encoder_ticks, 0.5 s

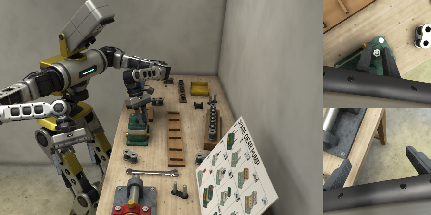R joints 105 90 -101 129 -121 79 69, 415 -409 133, 52 -28 -81, -46 -89 0, 110. L joints 79 19 -75 114 -117 99 74, 418 4 111, 36 -9 -93, -23 -97 0, 22. Torso joints 350. Base. Camera 1094 -1014 826, -44 77 -47, 86 51 2
3248,3069,895,3518,671,2952,2835,110,2950,2268,1192,3340,718,3172,2895,22,350,0,0,2048

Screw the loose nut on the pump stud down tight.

3253,3068,899,3517,678,2958,2831,110,3039,2212,1142,3120,996,3186,3202,22,346,0,0,2048
